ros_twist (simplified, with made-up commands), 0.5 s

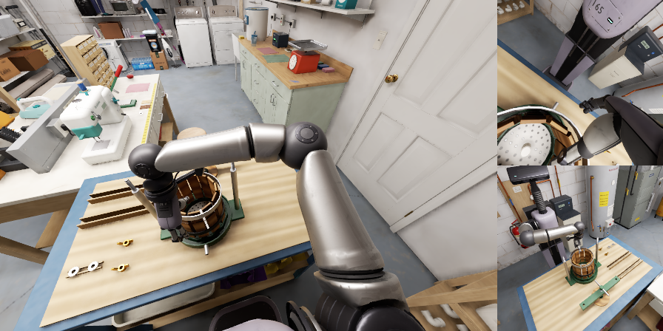R 376 87 1064, 37 -11 -92, -90 20 -39, 81, tips 13 -11 103, 20 89 104, 5 89 105, -8 34 55. Base. Head -16 47. Camera 128 -22 1499, 65 -18 -73, -27 -96 0

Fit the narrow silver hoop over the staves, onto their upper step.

twist: {linear: {x: -0.015, y: 0.004, z: 0.023}, angular: {x: 0.00, y: 0.00, z: 0.00}}
gripper: {position: 0.081}
thumb: {thumb_x: 0.000, thumb_y: 0.000, thumb_z: 0.000}
index: {index_x: 0.000, index_y: 0.000, index_z: 0.000}
middle: {middle_x: 0.000, middle_y: 0.000, middle_z: 0.000}
ring: {ring_x: 0.000, ring_y: 0.000, ring_z: 0.000}
cmd_vel: {linear: {x: 0.000, y: 0.000}, angular: {z: 0.000}}
head: {pan: 0.00, tilt: 0.00}
